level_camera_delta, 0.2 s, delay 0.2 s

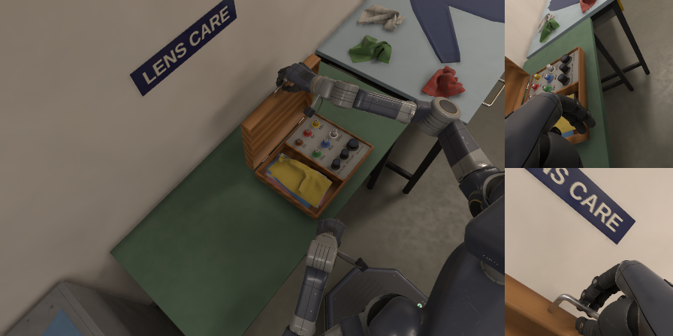R 12 842 768, -46 78 42, -58 -62 53, 5, tips 15 37 125, 24 56 125, 6 57 125, -9 41 66, -21 39 60. L 144 1054 297, 1 100 0, -41 0 -91, 52, tips 15 -13 125, 24 -80 125, 6 -80 125, -10 -40 66, -21 -39 59. Base. Camera 1224, -9 87 48, 99 11 0

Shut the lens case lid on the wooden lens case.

R528504476500501500499t500500500i500499500m499500500r500500500l500500500 L500500500500500500501t500500500i500501500m500500500r500500500l499500500 B500500500
